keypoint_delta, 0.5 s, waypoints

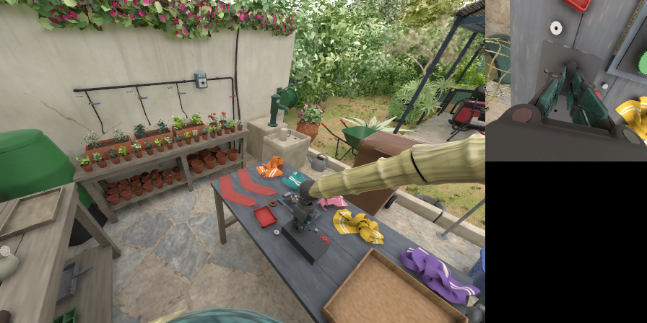R 266 682 464, 0 100 -1, 83 0 56, 14. Base. Camera 811, 0 56 83, 100 0 0

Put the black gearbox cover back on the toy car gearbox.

R548429684504501504495501498 B500500500
